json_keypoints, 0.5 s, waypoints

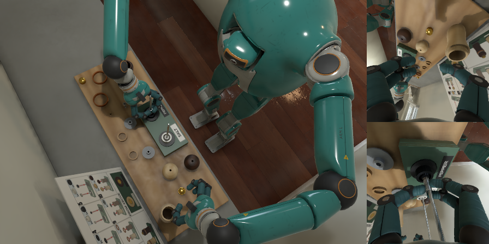R 466 -4 76, -26 45 -86, -96 -17 20, 3, tips 0 -12 129, 12 10 131, -12 5 129. L 538 305 164, -1 -50 -86, 92 34 -20, 43, tips 0 31 130, 12 -29 131, -12 -29 130. Base. Camera 647 326 1010, -25 -24 -94, -84 54 9
{"right": {"points": [497.2, -58.0, 178.2, 477.2, -2.1, 73.3, 455.2, -6.1, 77.9], "thumb": [0.0, -12.2, 129.1], "index": [11.5, 10.0, 130.9], "middle": [-11.5, 5.3, 128.9]}, "left": {"points": [538.4, 365.7, 267.6, 566.4, 315.8, 157.6, 508.8, 294.8, 170.2], "thumb": [0.0, 30.6, 129.8], "index": [11.5, -29.4, 130.7], "middle": [-11.5, -28.7, 130.2]}, "base": [0.0, 0.0, 0.000]}

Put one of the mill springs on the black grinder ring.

{"right": {"points": [497.2, -58.0, 177.2, 480.4, -1.6, 71.6, 451.9, -6.7, 77.5], "thumb": [0.0, -16.1, 129.0], "index": [11.5, 14.0, 130.8], "middle": [-11.5, 9.5, 128.9]}, "left": {"points": [563.8, 290.5, 248.6, 582.2, 236.9, 140.0, 536.8, 223.3, 149.9], "thumb": [0.0, 23.3, 128.5], "index": [11.5, -20.8, 129.4], "middle": [-11.5, -20.6, 129.6]}}
